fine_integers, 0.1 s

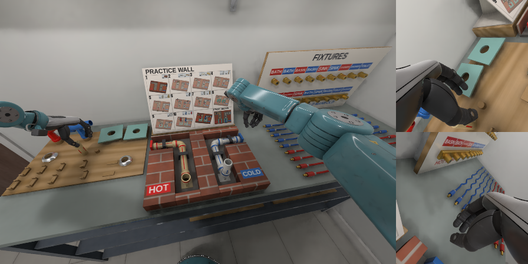R 646 -251 98, -1 -3 -100, 28 -96 2, 11, tips 16 34 124, 24 60 125, 7 60 125. L 529 473 118, -1 0 -100, -98 19 1, 40, tips 16 -19 125, 23 -75 126, 6 -74 126. Base. Head 0 43. Camera 155 0 508, 73 0 -68, 0 -100 0
64562,-25149,9769,30866,4355,-246,1132,1559,3405,12419,2402,6028,12536,668,6046,12495,52925,47267,11845,19881,-24179,-52,4021,1554,-1939,12459,2339,-7469,12585,643,-7449,12560,0,0,0,-16,7512

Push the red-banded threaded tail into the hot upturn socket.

64571,-25160,9760,30864,4351,-253,1139,1560,3380,12423,2428,5997,12562,658,5988,12485,53847,51876,11545,20080,-24157,-43,4056,1559,-1913,12460,2337,-7483,12585,637,-7370,12553,-2,4,0,-10,7511
